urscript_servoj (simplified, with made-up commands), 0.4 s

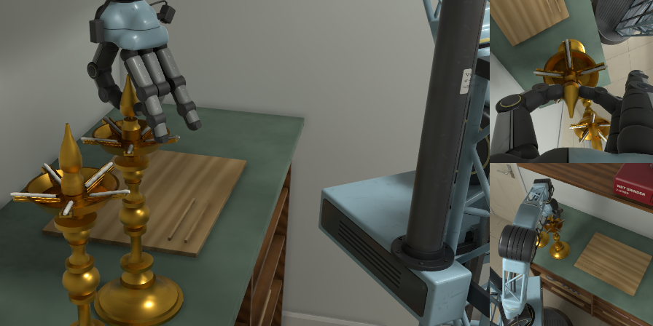R joints -20 18 57 105 -17 66 -124, 287 528 373, 0 0 -100, -90 -44 0, 23, tips 0 -25 157, 30 108 171, 0 21 160, -30 97 176. Torso joints 547. Base. Camera -689 796 756, 81 -39 -43, -42 -91 3
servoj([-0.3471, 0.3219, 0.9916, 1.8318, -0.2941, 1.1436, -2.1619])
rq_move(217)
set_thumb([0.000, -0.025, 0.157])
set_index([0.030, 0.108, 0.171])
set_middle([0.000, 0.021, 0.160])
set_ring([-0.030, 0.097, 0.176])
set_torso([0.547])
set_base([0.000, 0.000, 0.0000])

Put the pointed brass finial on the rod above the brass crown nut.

servoj([-0.3509, 0.3287, 0.9876, 1.8408, -0.3017, 1.1300, -2.1569])
rq_move(241)
set_thumb([0.000, -0.012, 0.152])
set_index([0.030, 0.109, 0.169])
set_middle([0.000, -0.001, 0.147])
set_base([0.000, 0.000, -0.0002])
